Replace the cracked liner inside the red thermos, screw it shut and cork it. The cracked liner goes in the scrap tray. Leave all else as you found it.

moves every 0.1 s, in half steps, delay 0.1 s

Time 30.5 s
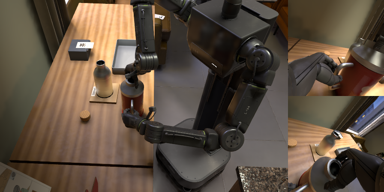C548 R491687441500600500450500587066t513500604i518579605m503578605r489578602l477577591e504593475 L490714420502550587600500497012t512473605i518448605m503449605r489448602l477446591e587701380

Rt500506500i500495500m500495500r500495500l500495500
Rt500506500i500495500m500495500r500495500l500495500
Rt500506500i500495500m500495500r500495500l500495500
R502498501t500505500i501500500m500500499r500495500l500495500
Rt500511499i500495500m500497499l500501500
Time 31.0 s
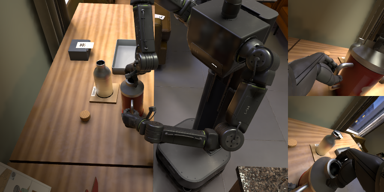C548 R491687441500600500450500587052t513508604i518573605m503572606r490570602l477568592e504593475 L490714420502550587600500497012t512473605i518448605m503449605r489448602l477446591e587701380

Rt502528495i499485499m500492499l500502500
Rt504541487i499476497m501487498
Rt504542485i499475496m501486497
R501500503500480500500t504542484i499473495m501484497r500498500l500498500
R502500505500454500500m501483497
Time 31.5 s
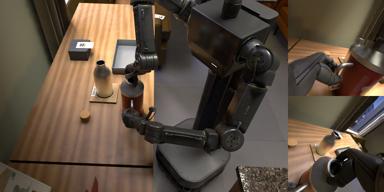C548 R491687440500600500450500587048t513512604i518573605m503573605r490568602l477569592e504593475 L490714420502550587600500497012t512473605i518448605m503449605r489448602l477446591e587701380

R502502505500420500500i499472495
R501504507500390500500r500494499e494482542
R502504505500372500500e467496568
R500504504500362500500e452506592
R500504504500360500500e438522614
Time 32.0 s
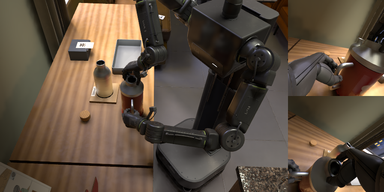C548 R491687441500600500408500540048t514512604i517573605m503572605r489565602l477567592e503590481 L491714420502550587600500497012t512473605i518448605m503449605r489448602l477446591e587701380

R501504503500358500500e421554644
R503504504500358500500t502543483i500473495e408594673
R501504503498358499500e414628692
R500504504498358499500e437644690
R498506504498358499500e464644669
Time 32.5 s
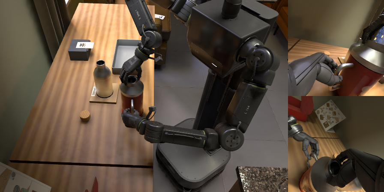C548 R491687442501600501416501445048t513511604i518572605m503572605r489565602l477567592e488601510 L490714420502550587600500497012t512473605i518448605m503449605r489448602l477446591e587701379

R498506504500362500500e486616630
R498506504498366499500
R497506501498372499500e500550547
R496504498496376498500e491562518 Lt501499499
R497504496496376498500
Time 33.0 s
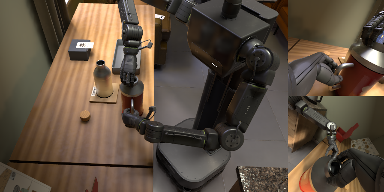C548 R491687442499600502495502400048t513511604i518572605m503572605r489565602l477567592e484621535 L490714420502550587600500498012t512473605i518448605m503449605r489448602l477446591e587701380

R497504496497370496500
R499504497499364497500
R500504496500360496500e470534410
R503504495500358496500e473520391 Lt499500501
R503504495500358496500e480496382
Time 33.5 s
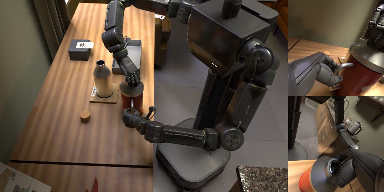C548 R490687442498600501576502435048t514511604i518572605m503572605r489564602l477567592e480631529 L490714420502550587600500497012t513473604i518448605m503449605r489448602l477446591e587701380

R505504496499362497500e492462372
R505504494501378498500t502543483r501498500e512410364
R505504496501398498500e532380368
R503504499502434501500e534400400
Lt500498499
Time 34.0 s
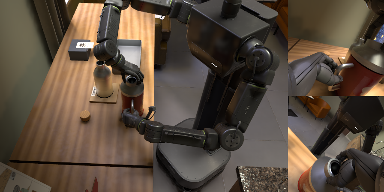C548 R490687441500600499599500515048t513511604i519572605m504572605r489565602l477567592e479621505 L490714420502550587600500497013t512474605i518448605m503449605r489448602l477446591e587701380

R500504500
Lt500500499
hold
Rt502543483r501496500
Rt500524495i499486499m500492499r501498500
R503502499t501500500i500499500m500499500r500500499
R503500499t500499500i500501500m500501500r500501500l500501500
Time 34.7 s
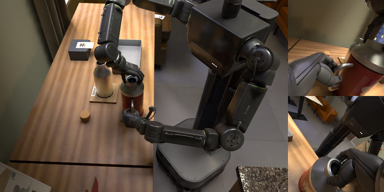C548 R490687441499600500597501524048t513511604i519572605m504572605r490565602l477567592e482614498 L490714420502550587600500497012t512473604i518448605m503449605r489448602l477446591e587701380

R503498499t500499500i500502500m500501500r500502500l500502500e504496493
R502498501500514500500t500499500i500502500m500502500r500503500l500503500e498504508
R502498501500540500500t500498500i500502500m500503500r500503500l500504500e490518537
R503498504500572500500t499490499i499508500m500509500r500510500l500508499e479542575 Lt500499501
R503500504500604500500t499489500i499510500m500509500r500512500l500510498e477562610
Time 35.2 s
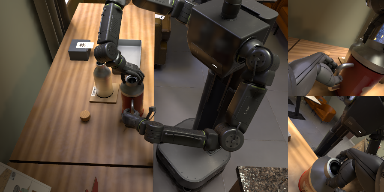C548 R490687441499600500598501518055t514508604i519575605m504575605r490568602l477570592e482614500 L490714420502550587600500497012t513474604i518448605m503449605r489448602l477446591e587701379

R502498505498626499500t499492500i499506500m500506500e485568629
R500498504498638499500t500498500i499500500m500500499
R502496505498642499500t500501500i500496500m500497500r500501500
R504498502498642499500i500496500m500496500e523500600 Lt500498499
R506498501497636501500e526488581
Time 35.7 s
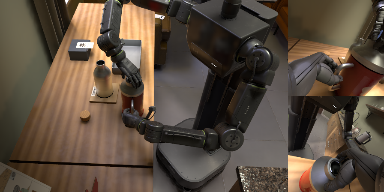C548 R490687442499600501580502440070t513499604i518582605m504581605r489580602l477580590e480623523 L490714420502550587600500497012t512474605i518448605m503449605r489448602l477446591e587701379

R504498500497628501500m500499500
R507496499496620500500e520472535
R509496500496618498500e511484514
R510496498496620500500
R505496496496626503500
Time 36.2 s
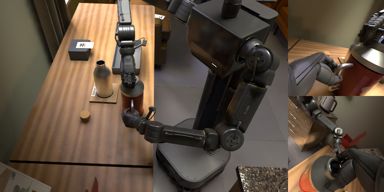C548 R490687442500600502503502400068t513499604i518579605m504579605r489579602l477580590e484619535 L490714420502550587600500497011t513473604i518448605m503449605r489448602l477446591e587701379

R501494494496634503500
R501496494496640503500e479482401
R503496495496642503500e493446366
R503496495498642504500e519408334
R502496496500642504500e549382318
